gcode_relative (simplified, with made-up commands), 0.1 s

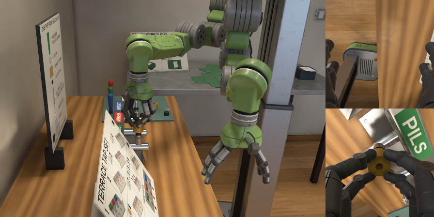R 400 305 178, 0 -1 -100, 93 -37 0, 9, tips 20 -11 145, 18 13 146, -18 13 145, -18 -15 146. L 115 596 188, 0 0 -100, 99 13 0, 126, tips 18 74 147, 18 -74 147, -18 -74 147, -18 74 147. Base. Camera 278 1280 648, 4 -92 -39, -100 -6 4

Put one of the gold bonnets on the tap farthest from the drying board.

T1 G91 G1 X0.5 Y0.5 Z-4.2 A0.0 B0.0 C0.0 S0.0
